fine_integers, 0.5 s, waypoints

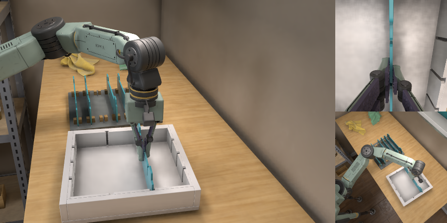R 671 -345 915, 0 0 -100, 94 -34 0, 3. Camera 348 -967 1379, 47 76 -45, 86 -51 4
67149,-34478,91514,-25689,-18052,10,318

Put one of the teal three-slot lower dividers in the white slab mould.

67144,-34462,91347,-25699,-18050,19,2400
